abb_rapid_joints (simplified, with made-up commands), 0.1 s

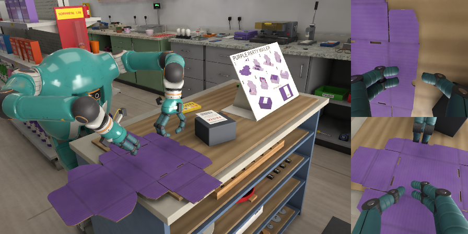R joints 115 55 -73 59 125 -80 13, 646 -110 62, -9 57 -82, 97 24 6, 11, tips 0 -17 143, 12 11 145, -12 11 145. L joints 122 42 -75 60 99 -88 -46, 649 69 45, 1 -14 -99, 2 99 -14, 41, tips 0 31 130, 12 -27 130, -12 -27 130. Torso joints 321. Base. Camera 1320 -520 513, -67 62 -41, 69 72 -5
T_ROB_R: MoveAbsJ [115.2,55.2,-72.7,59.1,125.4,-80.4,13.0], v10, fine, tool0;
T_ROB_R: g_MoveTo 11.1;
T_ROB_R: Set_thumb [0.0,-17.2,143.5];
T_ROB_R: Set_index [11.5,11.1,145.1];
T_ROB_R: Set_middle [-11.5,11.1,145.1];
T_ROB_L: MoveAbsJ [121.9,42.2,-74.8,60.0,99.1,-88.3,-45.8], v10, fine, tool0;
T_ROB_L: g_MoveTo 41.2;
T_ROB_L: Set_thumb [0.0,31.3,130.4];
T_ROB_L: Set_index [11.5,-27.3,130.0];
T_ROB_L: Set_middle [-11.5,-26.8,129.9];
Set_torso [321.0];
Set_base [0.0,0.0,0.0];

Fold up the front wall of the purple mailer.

T_ROB_R: MoveAbsJ [113.9,54.1,-72.6,57.4,124.9,-80.1,11.4], v80, fine, tool0;
T_ROB_R: g_MoveTo 11.4;
T_ROB_R: Set_thumb [0.0,-19.2,145.5];
T_ROB_R: Set_index [11.5,16.1,147.1];
T_ROB_R: Set_middle [-11.5,16.1,147.1];
T_ROB_L: MoveAbsJ [121.2,41.9,-74.9,59.9,98.7,-87.6,-45.9], v40, fine, tool0;
T_ROB_L: g_MoveTo 38.4;
T_ROB_L: Set_thumb [0.0,28.3,128.4];
T_ROB_L: Set_index [11.5,-24.3,129.0];
T_ROB_L: Set_middle [-11.5,-23.8,128.9];
Set_base [0.0,-0.1,0.0];
